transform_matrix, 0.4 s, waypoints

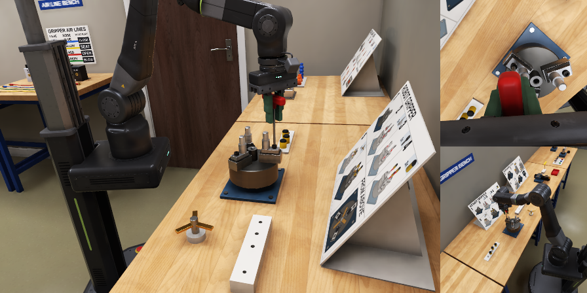R 539 -253 205, 0 0 -100, -88 -47 0, 17. Base. Camera 459 -1055 495, -7 91 -41, 100 4 -8
matrix: 0.471 -0.882 0.003 0.539 -0.882 -0.471 -0.002 -0.253 0.003 -0.002 -1.000 0.205; gripper: 0.017
base: 0.000 0.000 0.000

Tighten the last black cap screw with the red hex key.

matrix: 0.484 -0.875 0.002 0.539 -0.875 -0.484 0.002 -0.254 0.000 -0.003 -1.000 0.202; gripper: 0.000
